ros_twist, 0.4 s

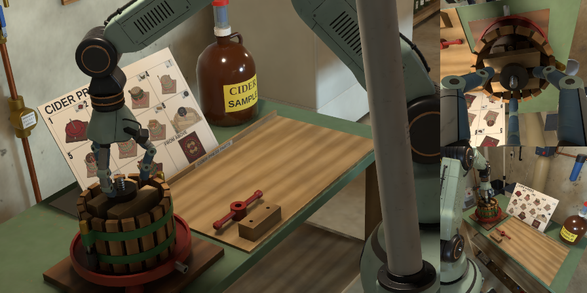R 438 299 213, 0 1 -100, 60 80 1, 72, tips 0 -44 146, 38 22 146, -38 22 146. Base. Camera -475 1050 865, 58 -67 -46, -78 -62 -8

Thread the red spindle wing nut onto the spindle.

twist: {linear: {x: -0.045, y: -0.151, z: 0.056}, angular: {x: -0.01, y: 0.00, z: 0.06}}
gripper: {position: 0.050}
thumb: {thumb_x: 0.000, thumb_y: 0.023, thumb_z: -0.001}
index: {index_x: -0.025, index_y: -0.014, index_z: -0.002}
middle: {middle_x: 0.024, middle_y: -0.013, middle_z: -0.002}
cmd_vel: {linear: {x: 0.000, y: 0.000}, angular: {z: 0.000}}
